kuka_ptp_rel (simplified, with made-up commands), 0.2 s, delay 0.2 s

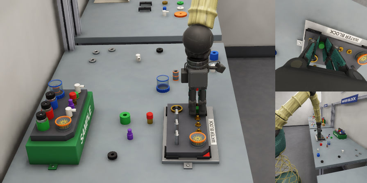R joints 134 8 22 110 -38 -35 70, 692 -90 915, 0 1 -100, 45 89 0, 22. Torso joints 639. Camera 1275 919 1684, -31 -80 -52, -92 39 -5

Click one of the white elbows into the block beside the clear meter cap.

PTP_REL {A1 0.64, A2 0.76, A3 0.54, A4 0.12, A5 -0.36, A6 -1.04, A7 0.18}
GRIP(28.6)
SET_torso({t1 1.8})
